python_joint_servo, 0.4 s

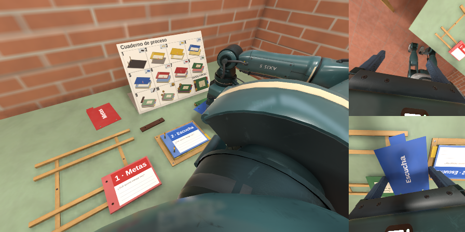R joints 89 120 -94 119 -92 86 8, 210 -533 78, -1 -1 -100, 16 99 -1, 109. L joints -9 121 42 119 -48 98 -133, 304 284 322, 0 0 -100, 0 -100 0, 110. Torso joints 352. Base. Head -54 43. Camera 78 -67 466, 43 -59 -68, -81 -59 0
right.servo_j([1.558, 2.092, -1.636, 2.078, -1.608, 1.508, 0.148])
right.gripper.move(0.109)
left.servo_j([-0.154, 2.109, 0.730, 2.084, -0.836, 1.716, -2.328])
left.gripper.move(0.110)
torso.move(0.352)
base.move(0.000, 0.000, 0.000)
head.move(-0.936, 0.750)

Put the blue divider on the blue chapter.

right.servo_j([1.551, 1.984, -1.649, 2.265, -1.624, 1.500, -0.308])
right.gripper.move(0.104)
left.servo_j([-0.154, 2.108, 0.729, 2.085, -0.837, 1.716, -2.328])
